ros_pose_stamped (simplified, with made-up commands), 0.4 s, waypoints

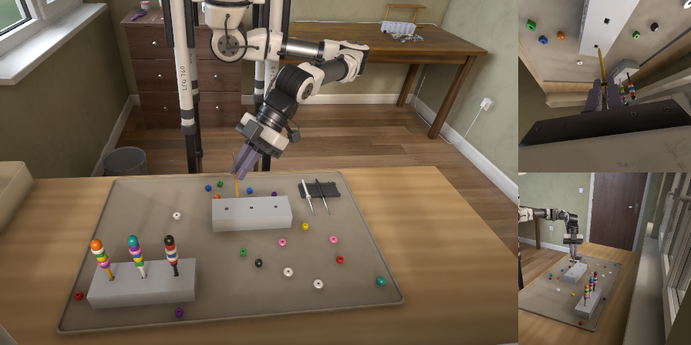R 656 0 936, 34 -55 -77, 84 55 -2, 11. Base. Camera 1180 -34 1366, -76 12 -63, 11 99 5
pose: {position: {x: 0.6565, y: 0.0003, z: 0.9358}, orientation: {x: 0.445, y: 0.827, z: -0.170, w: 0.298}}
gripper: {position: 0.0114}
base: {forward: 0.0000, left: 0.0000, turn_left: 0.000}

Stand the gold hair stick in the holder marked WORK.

pose: {position: {x: 0.6584, y: -0.0206, z: 0.9199}, orientation: {x: 0.462, y: 0.799, z: -0.188, w: 0.336}}
gripper: {position: 0.0005}
base: {forward: -0.0003, left: 0.0001, turn_left: 0.000}
